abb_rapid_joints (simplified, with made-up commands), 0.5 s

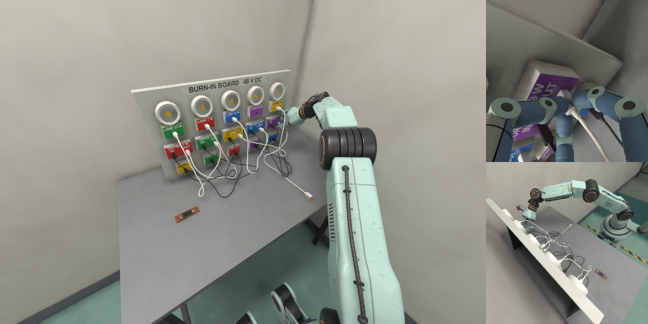R joints 46 43 46 -124 -54 -66, 661 -439 957, 78 4 -63, -63 1 -78, 10, tips 0 -7 140, 14 6 144, -15 6 144. Torso joints 87. Base. Head -31 39. Camera 75 165 1344, 66 -41 -63, -52 -85 0
MoveAbsJ [45.6,43.0,46.2,-123.5,-53.5,-66.3], v10, fine, tool0;
g_MoveTo 9.8;
Set_thumb [0.0,-6.8,139.8];
Set_index [14.0,6.4,143.9];
Set_middle [-15.4,5.8,144.3];
Set_torso [86.6];
Set_base [0.0,0.0,0.0];
Set_head [-31.4,38.9];

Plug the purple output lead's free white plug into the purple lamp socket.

MoveAbsJ [48.2,37.6,53.4,-121.5,-54.7,-69.9], v100, fine, tool0;
g_MoveTo 21.6;
Set_thumb [0.0,-18.6,145.2];
Set_index [16.9,10.1,146.0];
Set_middle [-17.3,9.5,146.2];
Set_base [-0.4,0.1,0.0];
